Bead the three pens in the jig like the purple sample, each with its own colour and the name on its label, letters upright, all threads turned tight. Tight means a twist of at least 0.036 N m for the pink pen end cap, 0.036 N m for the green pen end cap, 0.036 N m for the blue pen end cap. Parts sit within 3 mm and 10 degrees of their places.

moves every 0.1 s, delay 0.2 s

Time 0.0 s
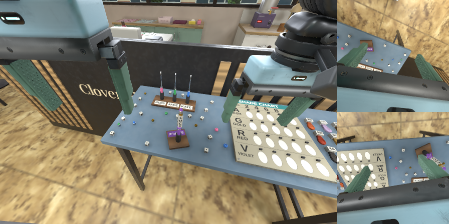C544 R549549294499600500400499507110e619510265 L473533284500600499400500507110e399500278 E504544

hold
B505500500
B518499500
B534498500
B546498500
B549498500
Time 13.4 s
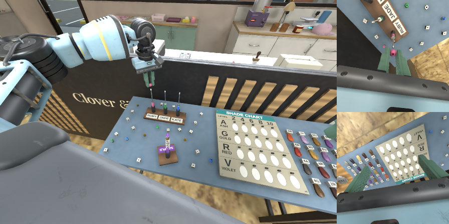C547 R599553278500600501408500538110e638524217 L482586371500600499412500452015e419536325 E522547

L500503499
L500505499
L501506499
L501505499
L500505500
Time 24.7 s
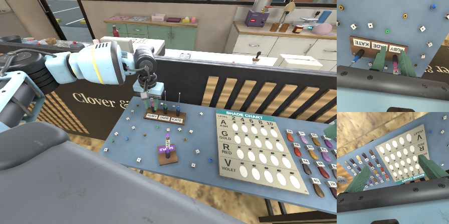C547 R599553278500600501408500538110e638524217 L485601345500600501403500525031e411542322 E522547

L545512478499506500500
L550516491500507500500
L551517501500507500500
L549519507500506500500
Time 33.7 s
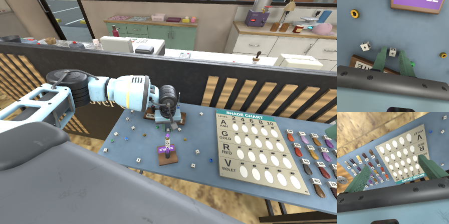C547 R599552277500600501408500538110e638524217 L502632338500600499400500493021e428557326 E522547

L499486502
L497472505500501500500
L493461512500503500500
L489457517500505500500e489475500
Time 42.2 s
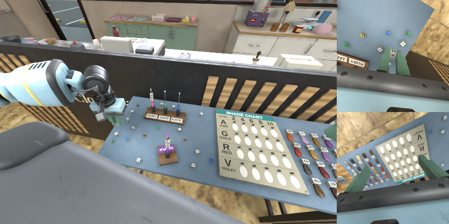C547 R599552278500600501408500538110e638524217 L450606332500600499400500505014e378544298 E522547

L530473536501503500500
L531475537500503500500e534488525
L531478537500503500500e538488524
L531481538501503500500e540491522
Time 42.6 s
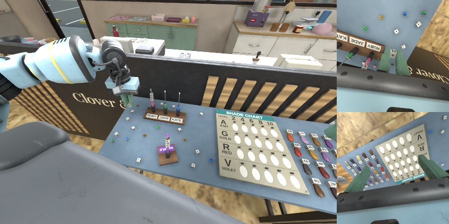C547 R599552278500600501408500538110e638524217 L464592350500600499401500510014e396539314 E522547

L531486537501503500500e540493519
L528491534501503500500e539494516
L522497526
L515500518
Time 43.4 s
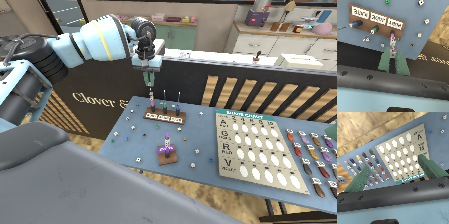C547 R599552277500600501408500538110e638524217 L482586370499600500401500515014e419536325 E522547

L500501500
L500503499
L500505499
L500505498
L500505498
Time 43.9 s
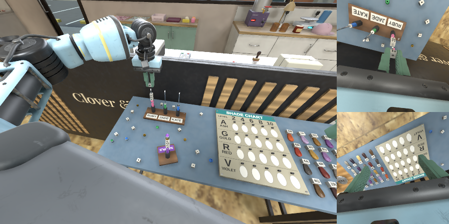C547 R599552277500600501408500538110e638524217 L482587370500600500401500515014e419536325 E522547

L500505499
L500506500
L500506500
L500505500
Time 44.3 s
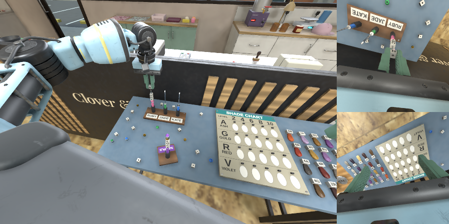C547 R599552277500600501408500538110e638524217 L482589370500600500401500515014e419537325 E522547

L500503500
hold
hold
L500506500
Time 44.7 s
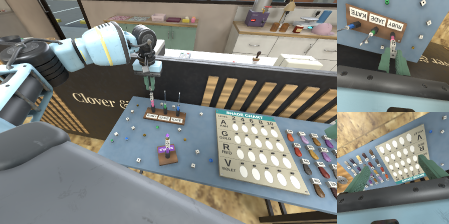C547 R599552277500600501408500538110e638524217 L482590370500600500401500515014e418538325 E522547

L500512500
L500513500
L500511500500501499500
L500507500
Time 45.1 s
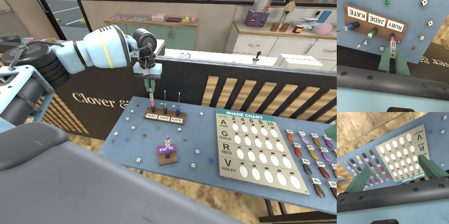C547 R599552277500600501408500538110e638524217 L482594370499600500401499515014e418539325 E522547

L500503500500500500517
hold
hold
hold
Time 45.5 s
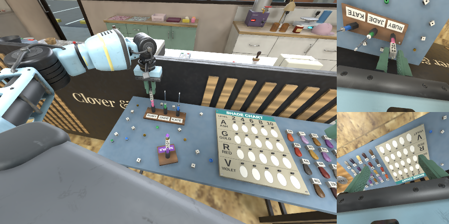C547 R599552277500600501408500538110e638524217 L482596370500600500401500515026e418541325 E522547

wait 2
L500486500
L497474502
L485474509
L473484515
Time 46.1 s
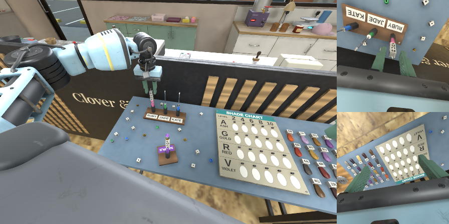C547 R599552277500600501408500538110e638524216 L482592370500600500401500516031e418538325 E522547

L467504519
L467525519
L471538517
L475541515500500500500
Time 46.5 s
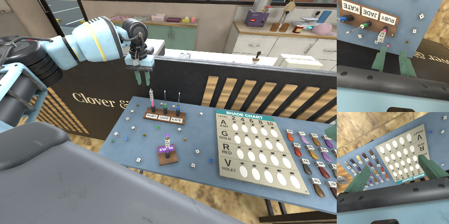C547 R599552278500600501408500538110e638524217 L472588376500600500401500516031e414538324 E522547

L478544513e496515498
L482545510
L487543507
L491540505
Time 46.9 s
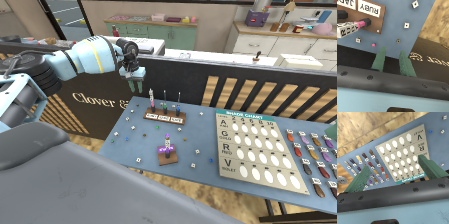C547 R599552278500600501408500538110e638524217 L460606382500600499401500515031e411545323 E522547

L496531504
L499520502
L499510500
hold
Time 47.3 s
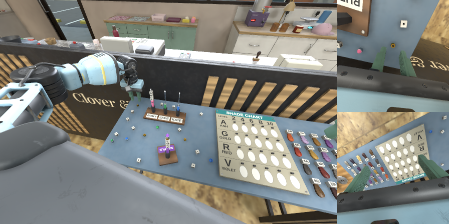C547 R599553278500600501408500538110e638524217 L456623385500600499401500515031e413552322 E522547

hold
hold
L500508500
L500517500
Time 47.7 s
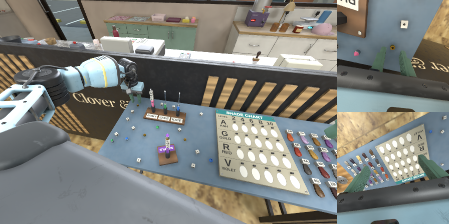C547 R599552278500600501408500538110e638524217 L456626385500600500401500515031e413554323 E522547

L500519500
L501513500
L500507500
L500502500
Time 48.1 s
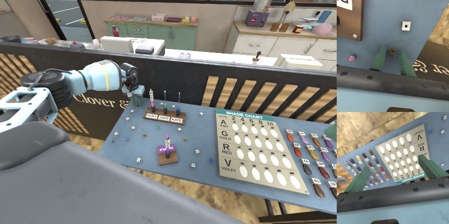C547 R599553278500600501408500538110e638524217 L456632385500600500401500515031e414556323 E522547

hold
L500500500500500500479
hold
L500499500
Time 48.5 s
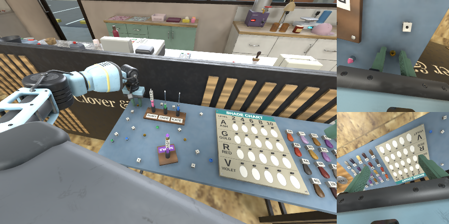C547 R599552278500600501408500538110e638524217 L456633385500600500401500515021e414557323 E522547

hold
hold
hold
L501488500
L503474499
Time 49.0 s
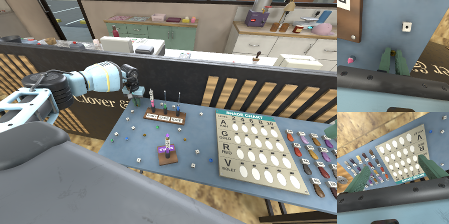C547 R599552278500600501408500538110e638524217 L456633385500600500401500515013e414557323 E522547

L506462496
L510458493
L514455492
L516456491e501478502
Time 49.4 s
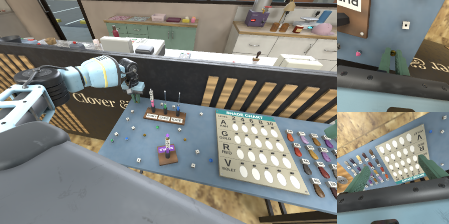C547 R599552278500600501408500538110e638524217 L457623384500600500401500515013e412553322 E522547

L519456491
L521457489
L522460488
L524462487
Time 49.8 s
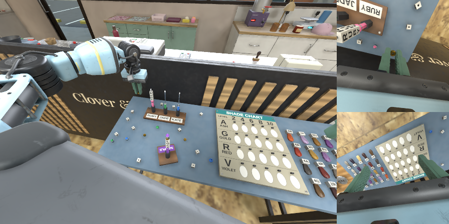C547 R599553278500600501408500538110e638524217 L465601380500600500401500515013e413542323 E522547

L527469486
L527480485
L521493488
L515502492
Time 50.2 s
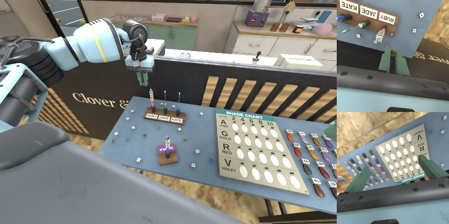C547 R599552278500600501408500538110e638524217 L475587375500600500401500515013e416537324 E522547

L507505496
hold
hold
L500500500
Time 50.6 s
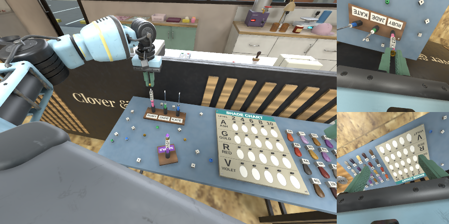C547 R599553278500600501408500538110e638524217 L482586371500600500401500515013e419537325 E522547

hold
L501503500
L501505499
L500506498
L499505498
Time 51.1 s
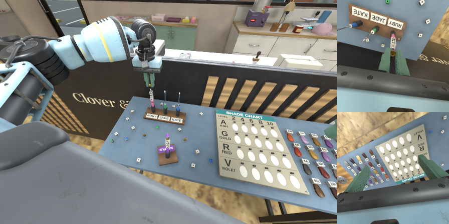C547 R599552278500600501408500538110e638524217 L482587371500600500401500515013e419537325 E522547

L500505499
L500505500
L500506500
L500505500
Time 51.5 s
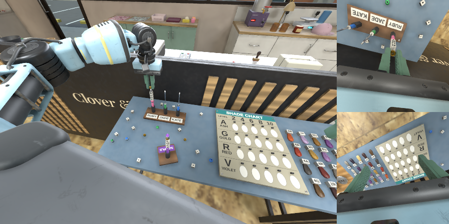C547 R599552278500600501408500538110e638524217 L482589370500600500401500515013e419538325 E522547

hold
hold
L500504500
L500508500
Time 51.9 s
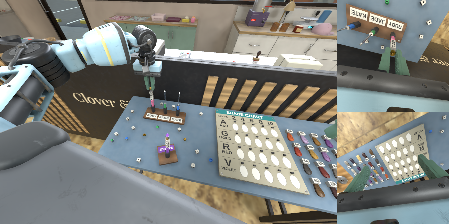C547 R599552278500600501408500538110e638524217 L482591370500600500401500515013e419539325 E522547

L500507500
L500503500500500500519
L500501500
hold
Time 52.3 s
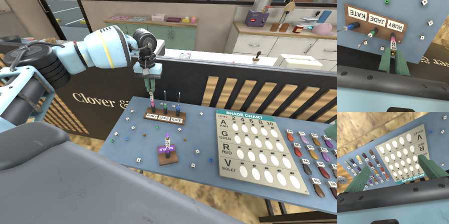C547 R599553278500600501408500538110e638524217 L482593370500600500401500515013e419540325 E522547

hold
hold
hold
L501487496
L503478490500499500500
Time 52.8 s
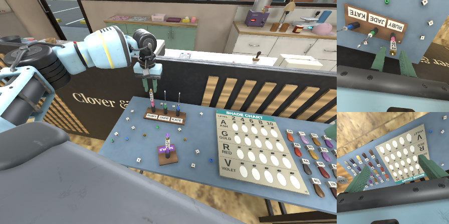C547 R599552278500600501408500538110e638524217 L482594370500600500401500515032e419540325 E522547

L506493476500498500500e492493497
L509516463500497500500
L509531461500496500500
L509539466499496500500
